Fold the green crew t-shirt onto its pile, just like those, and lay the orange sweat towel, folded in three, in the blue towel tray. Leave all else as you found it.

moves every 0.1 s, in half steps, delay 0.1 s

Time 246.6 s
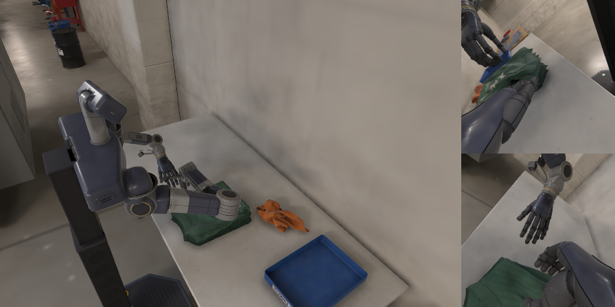C536 R446763532500600501473499596053t515513625i521581626m504581625r487582622l472583609e497702443 L411788578507599487449515585029t555396574i527356597m504346602r482355597l460377585e331710584

R556484478504524501500t500499500 L525474494
R560484476503526500500t500499500i500501500m500501500r500501500e502492448 L527476491498500499500
R561486477503526500500e501490450 L529480489
R561488477503526500500t500498500i500502500m500502500r500502500l500501500 L530482488498500499500
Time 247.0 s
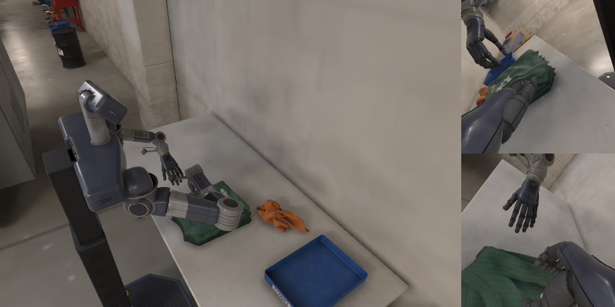C536 R458760528500600503490497599055t515512625i521582626m504582625r487582622l472585609e498701431 L416783577508599486449516585029t555396574i527356597m504346602r482355597l460377585e334709587

R564488479503526500500i500501500m500501500r500501500 L530486485498500499500
R563490481503526500500i500501500m500501500r500501500 L528492484498500499500
R563492481503526500500 L529496482497500498500
R563492481504526498500t500499500i500501500m500501500r500501500l501501500 L529498479e524506508
